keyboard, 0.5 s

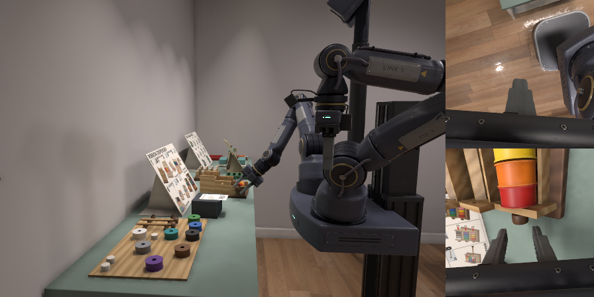R 78 387 1438, -69 71 12, 70 70 -12, 36. L 237 122 659, 0 100 0, 43 0 90, 0. Base. Camera 444, 0 13 99, 100 0 0

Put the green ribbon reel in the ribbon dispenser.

R> r63 s73 i9 q8 l10 z21 L> s1
